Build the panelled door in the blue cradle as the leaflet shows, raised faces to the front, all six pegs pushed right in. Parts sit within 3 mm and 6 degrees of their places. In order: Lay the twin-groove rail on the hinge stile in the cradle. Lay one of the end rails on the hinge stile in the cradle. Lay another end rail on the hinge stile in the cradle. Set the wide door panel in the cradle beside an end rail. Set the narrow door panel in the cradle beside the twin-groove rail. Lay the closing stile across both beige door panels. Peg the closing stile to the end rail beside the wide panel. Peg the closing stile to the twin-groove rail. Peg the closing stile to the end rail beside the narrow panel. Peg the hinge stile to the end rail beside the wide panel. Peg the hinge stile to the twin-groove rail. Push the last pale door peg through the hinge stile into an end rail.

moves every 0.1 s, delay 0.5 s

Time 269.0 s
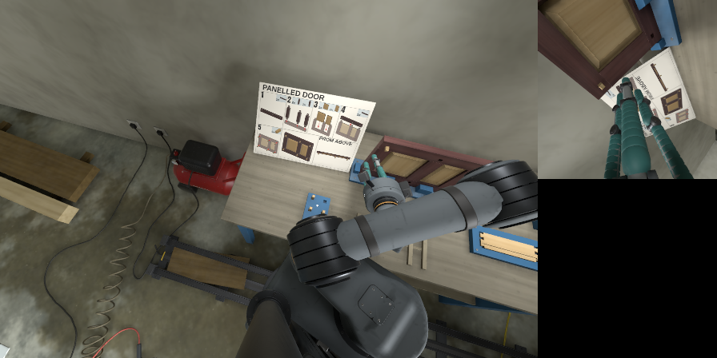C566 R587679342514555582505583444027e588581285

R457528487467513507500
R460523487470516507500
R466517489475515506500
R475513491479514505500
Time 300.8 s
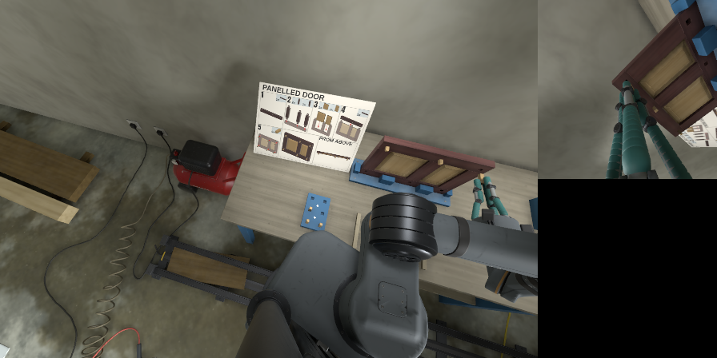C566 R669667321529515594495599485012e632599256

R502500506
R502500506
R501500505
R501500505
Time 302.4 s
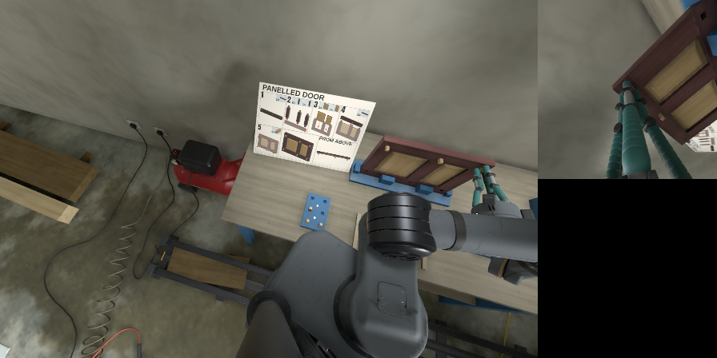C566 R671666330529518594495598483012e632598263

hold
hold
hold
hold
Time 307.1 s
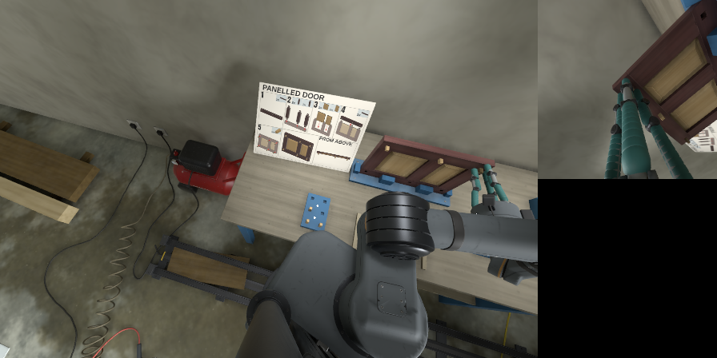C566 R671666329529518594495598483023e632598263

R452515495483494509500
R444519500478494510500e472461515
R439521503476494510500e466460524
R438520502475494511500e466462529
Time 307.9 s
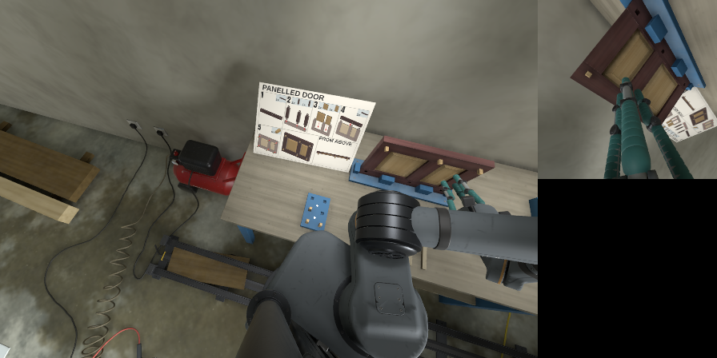C566 R644675323516551584483586451027e619580263

R438519497475497507500
R439518497475498506500
R439518496476499505500
R440518496477499504500
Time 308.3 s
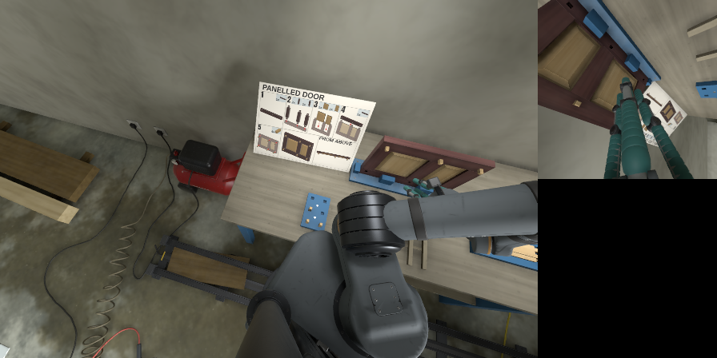C566 R620682322504577563477562425027e608569274

R440517495479500503500
R441517495481500501500
R442518494484500500500
R443518495486501499500
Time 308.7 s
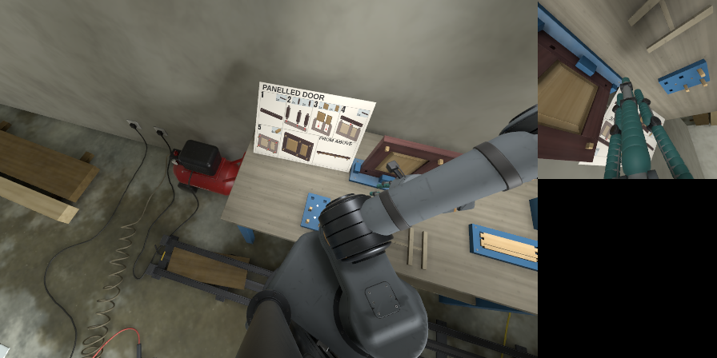C566 R591691321493596528474526407027e589562297

R446517495489502497500
R453515496492501497500
R465511496495501498500
R479507498498501498500
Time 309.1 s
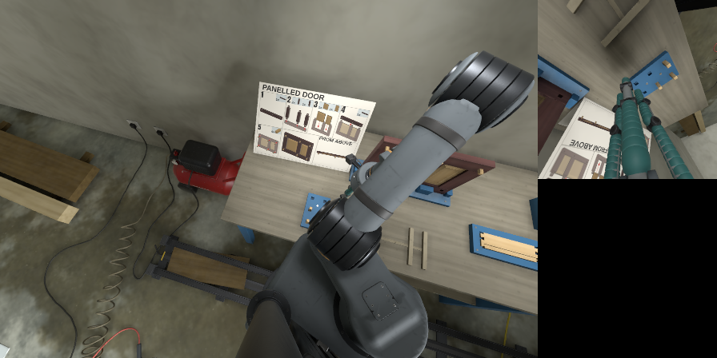C566 R565699319491600500474498404027e570567316

R490504500
hold
hold
hold
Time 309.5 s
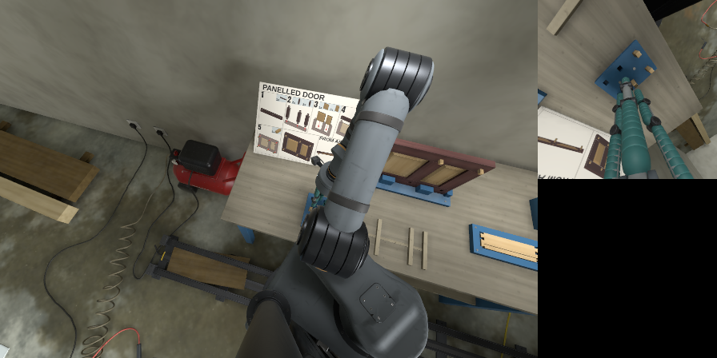C566 R546705317495599487471486405027e550573327

hold
hold
hold
R500504500
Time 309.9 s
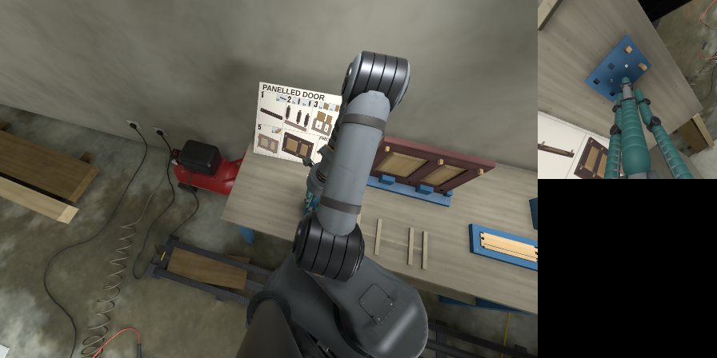C566 R542706317496599487470486405027e545574327

R501509500
R501514499499500500500
R500516500
R500513500
R500508500501499500473
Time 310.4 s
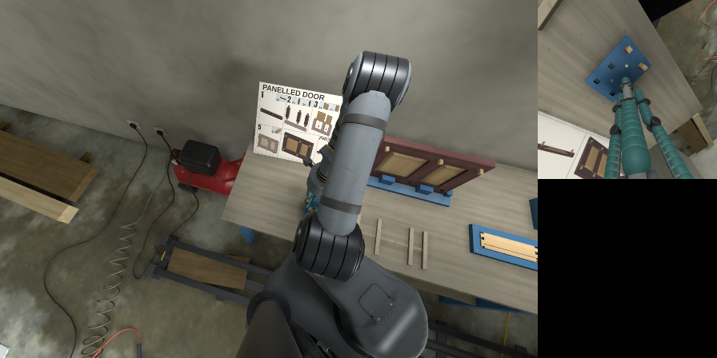C566 R542707317495599487471486405027e545575327

hold
R500500500500500499500
R500500501
hold
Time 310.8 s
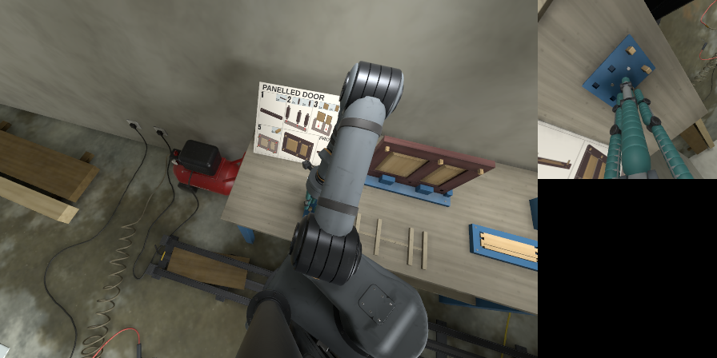C566 R543713317495599486471485406027e546581328

hold
hold
hold
hold
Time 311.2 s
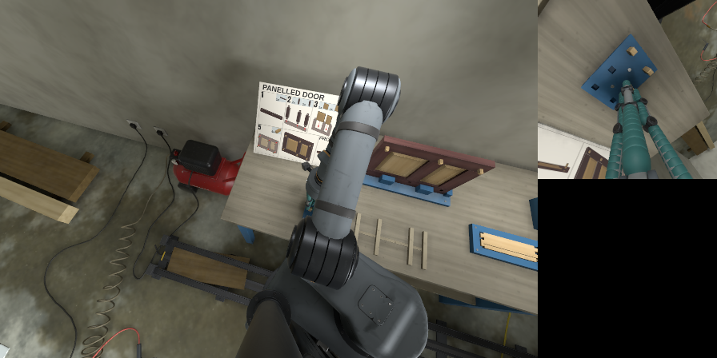C566 R543714317496599486471485405013e545582327

hold
hold
hold
hold
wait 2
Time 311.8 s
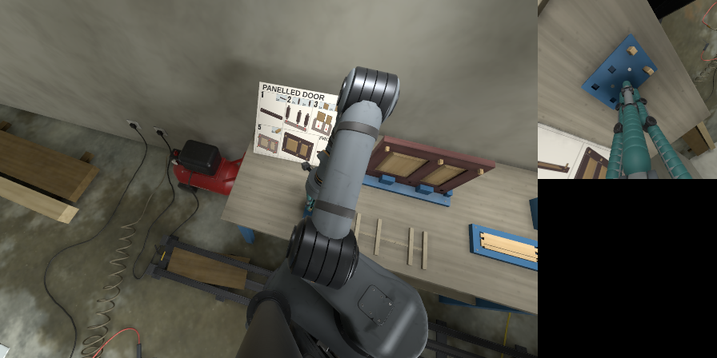C566 R543714317496599486471486405012e545582327

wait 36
R500499500
R500497500
R500493500
R501489501501500501500
R504486503502500502500
R509485506505499505500
R518488514511498510500
R527490521517498515500
R533494524523498516500
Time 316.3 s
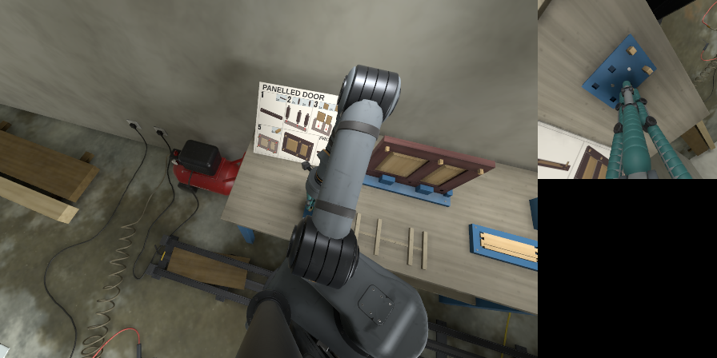C566 R543712317496599486471486405012e546579327

R536498525527499516500
R534500523528499513500
R534502522530500509500
R534505520531503504500
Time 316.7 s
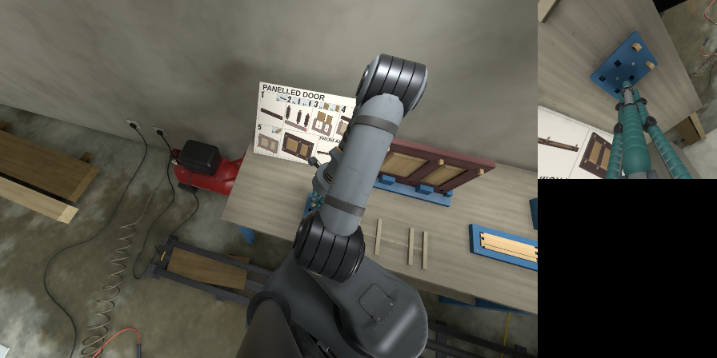C566 R549706322487599498474495404012e563574323

R533507517531505499500
R531508513530507494500
R529509511528509491500
R529509509527512487500
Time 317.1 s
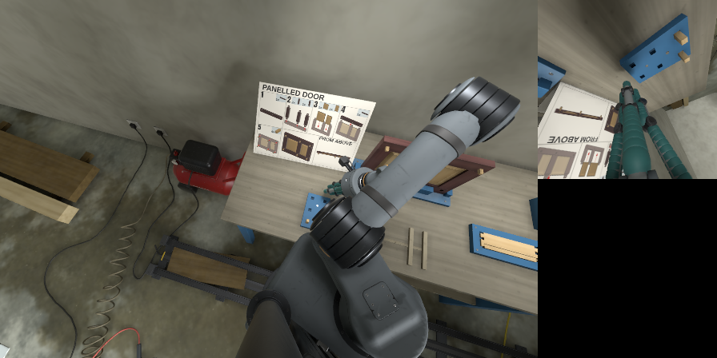C566 R563705332467588534475527407012e597584309

R530509507526515484500e488560455
R529507504524517482500e479559463
R525505503521517481500e480559475
R524504503518517481500
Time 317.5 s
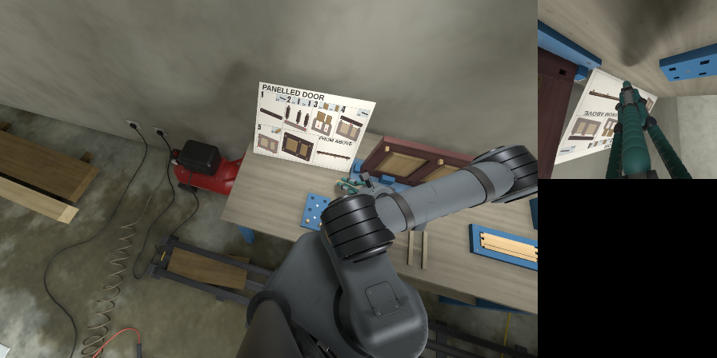C566 R577708339473565571471564429012e613607288

R523503501515517483500
R515503500510513488500
R507501500506508493500
hold
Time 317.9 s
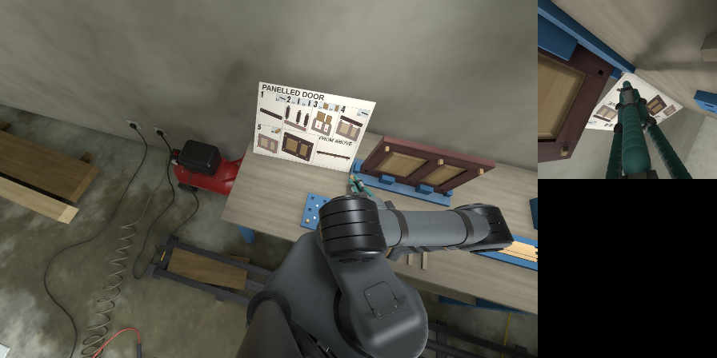C566 R590710342503538593479591464012e608630273

R501501500501501499500
hold
hold
R499500500
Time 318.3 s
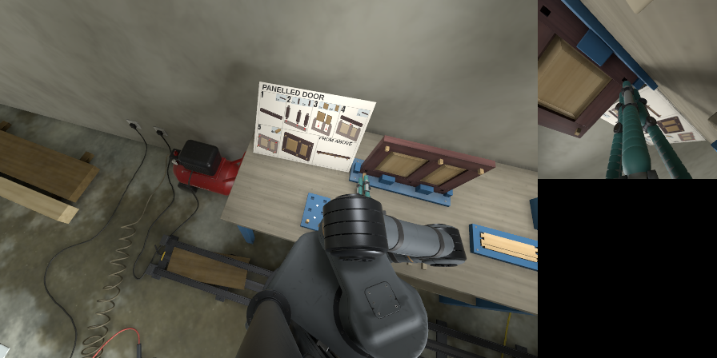C566 R598712342527516595494599485012e602648271

hold
hold
hold
hold
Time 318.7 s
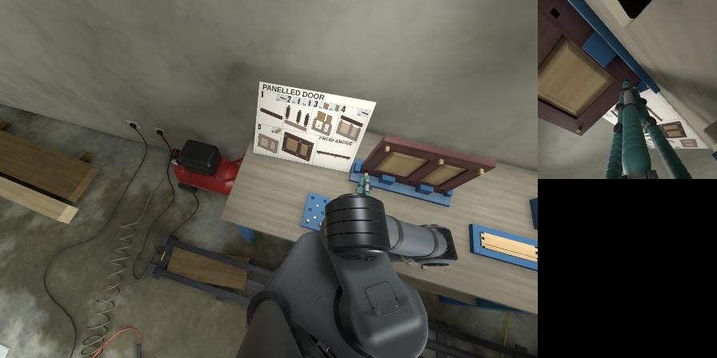C566 R598712342529514595496599487012e601649271

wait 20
R501501502500500499500
R501501503
R501501504
R502501504
R502500505
R502500505
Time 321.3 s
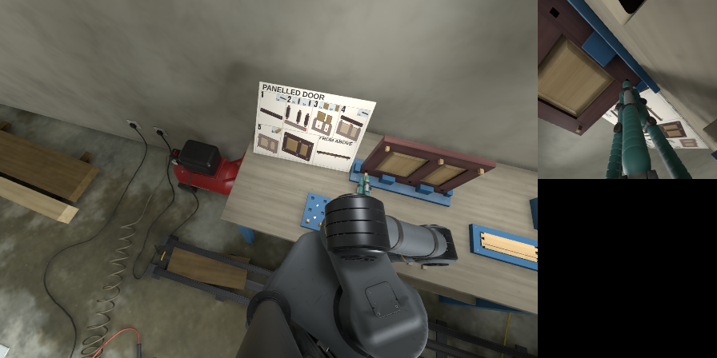C566 R598712342529514595496599486012e602649272

R501500505
R501500505500500499500
R502500505
R502500505
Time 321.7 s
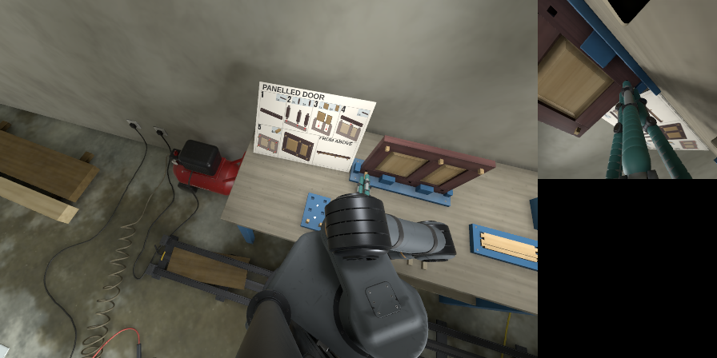C566 R599713344529514595497599486012e602649275

R502500505
R501500505
R501500505
R501500505
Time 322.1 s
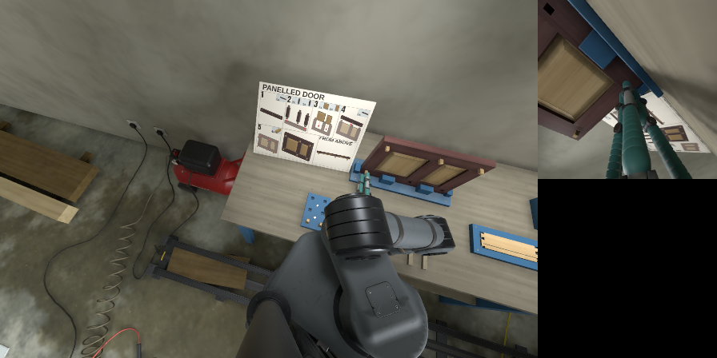C566 R600713346529514595497599486012e602649279

R501501504
R501501504
R501500504
R501500503
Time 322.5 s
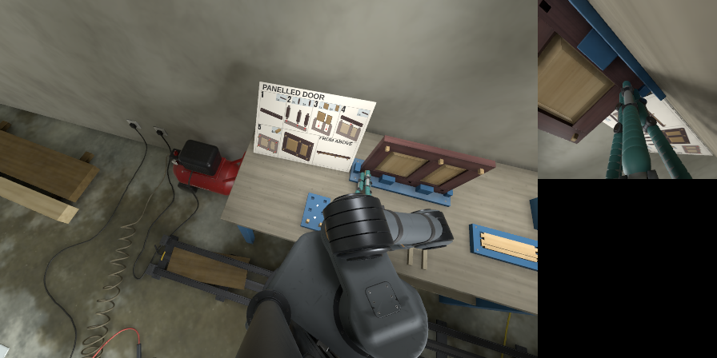C566 R600713349529514595497599486012e601649282

R501500503
hold
hold
hold
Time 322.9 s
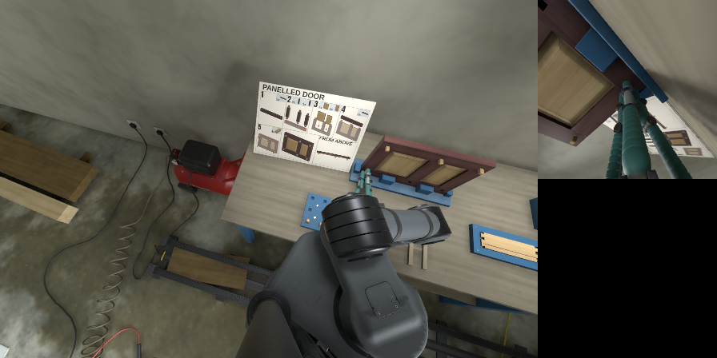C566 R601713351529514595497599487012e601649285

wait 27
R501500502
R500500501500500500511
R500500500
hold
hold
hold
R499500499
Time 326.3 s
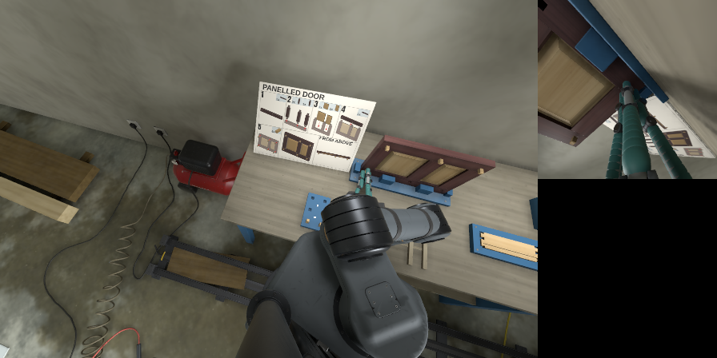C566 R601713351529514595497599486012e601648285

R498500496500500500504
R496500490499499500500
R494500483497498500500e504494473
R491501479490497500500e509480471
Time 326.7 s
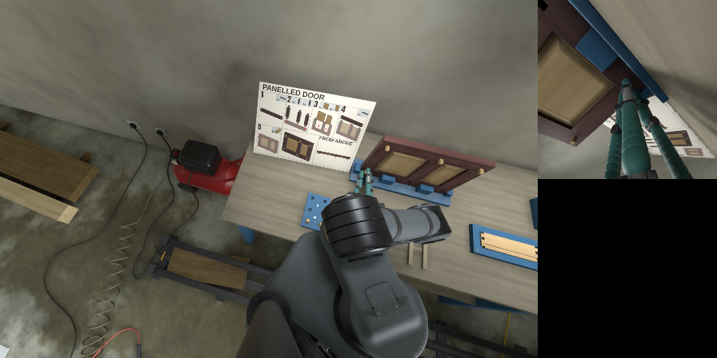C566 R601713350530514594497599486022e601648285

R487501478483494501500e512465475
R486502479476490501500e511445489
R483502480471488501500
R481500480468487502500
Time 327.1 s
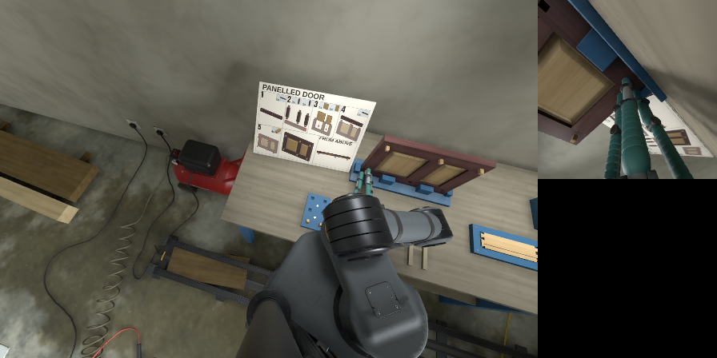C566 R600713347529515595497599485027e602648278

R480499479466487502500
R478496476464488502500
R475492472463490503500e464420554
R471488468464494504500
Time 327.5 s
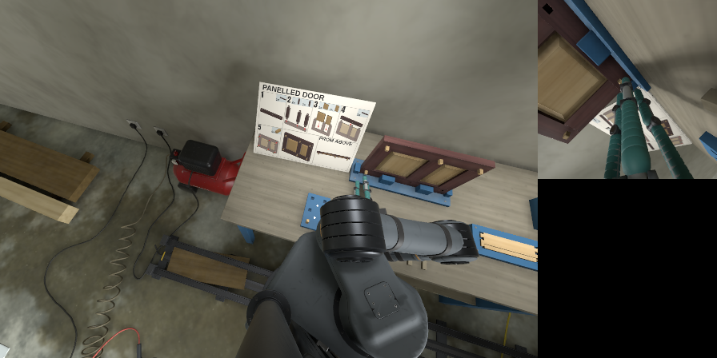C566 R594714338520541589499591458027e606627273

R466486466465499504500e430439540
R460486465467508504500e422453531
R455487464470516503500
R453494466474520503500e442486524
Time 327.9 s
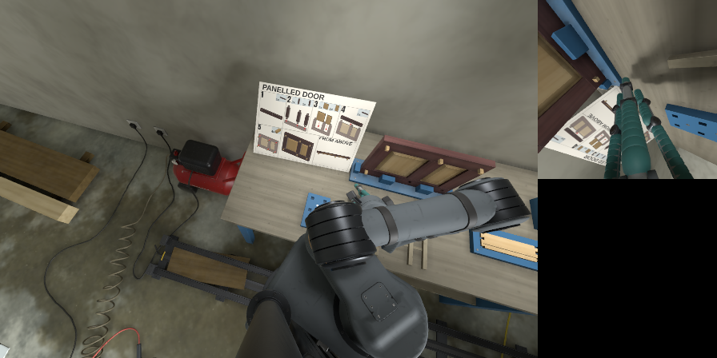C566 R585712328504580560508559420027e598594292

R456499472479521502500
R465501480485517501500
R476501487490511501500
R489501492
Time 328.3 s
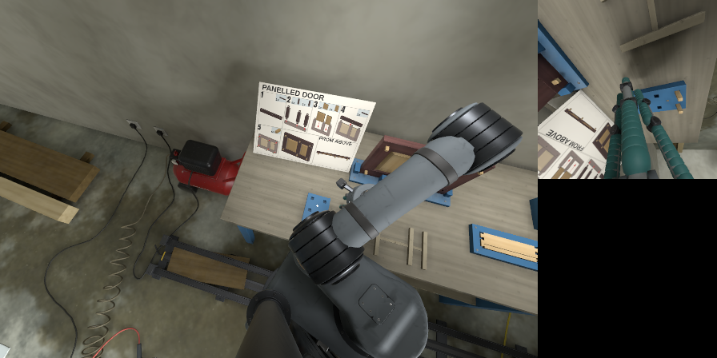C566 R570706313499599516500516401027e571574306

R498501498498501500500
R500500499
hold
hold
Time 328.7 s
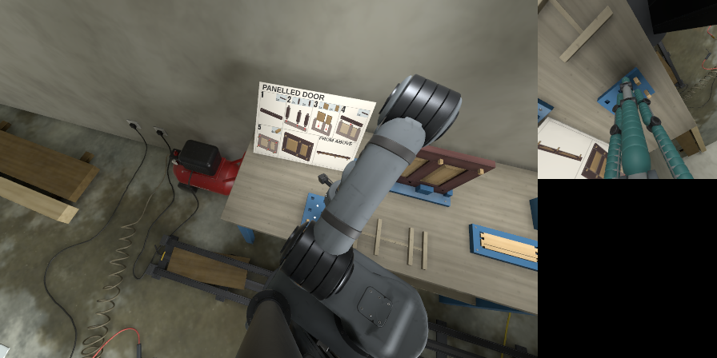C566 R553706303497599490474489404027e557574315

hold
hold
R499505500500501501500
R498510500
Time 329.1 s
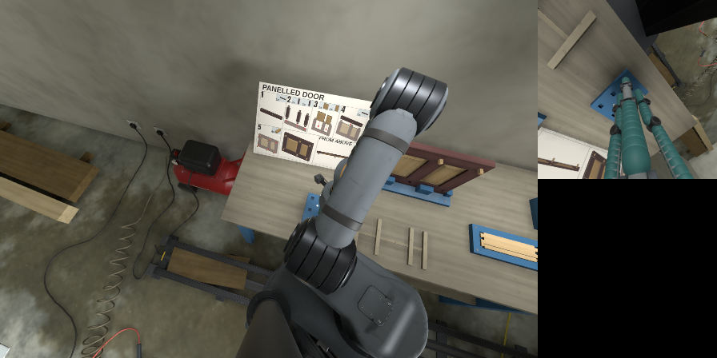C566 R551706302496599487471486405027e556574317

R498514499
R499515500
R500512500
R500509500501500500473
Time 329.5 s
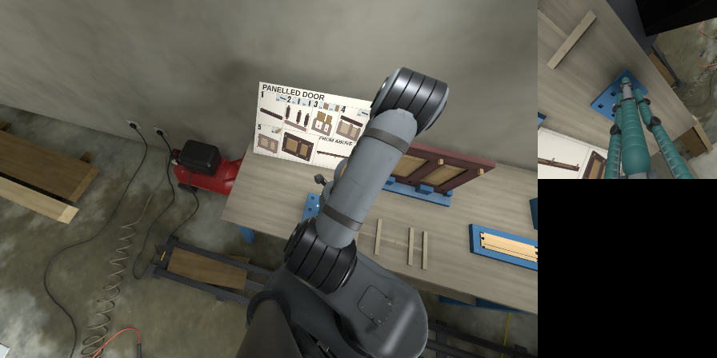C566 R551707302496599487471486405027e557575316

hold
R500501500
hold
hold
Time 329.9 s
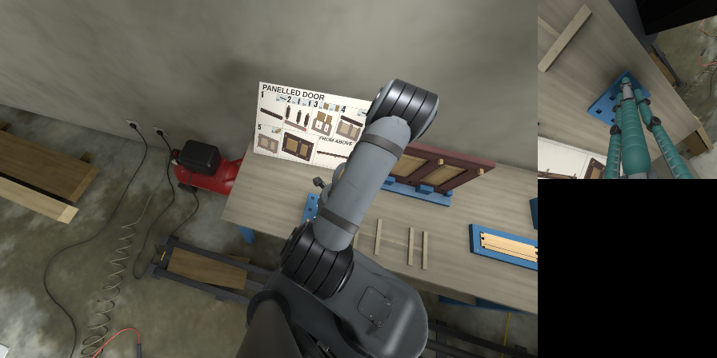C566 R550713301495599486471485406027e557581317

hold
hold
hold
hold
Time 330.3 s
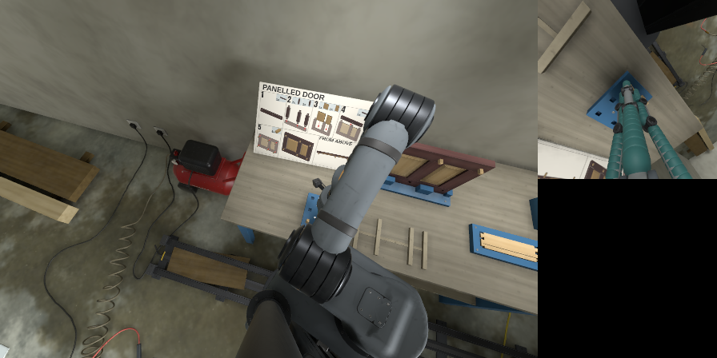C566 R550714302495599487471486405013e557582316

hold
hold
hold
hold
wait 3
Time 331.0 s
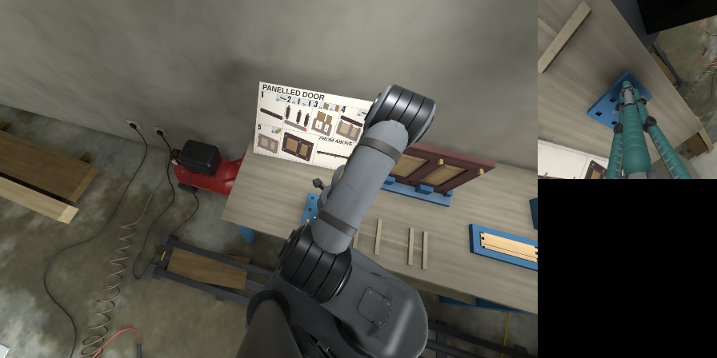C566 R550714302495599487471486405012e557582316

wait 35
R500498500
R500496500
R500493500
R501490500
R505487501501500499500
R512486503502500498500
R525489507506498497500
R539493511510497496500
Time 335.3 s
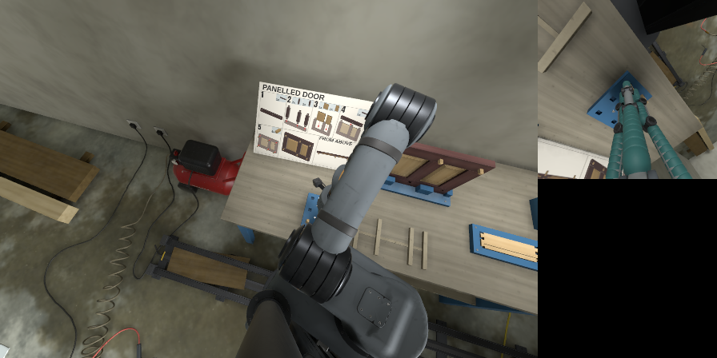C566 R550712302495599487471486405012e557581315

R551498513513497494500
R557503515516497493500
R557508517518498493500
R555510518519499493500
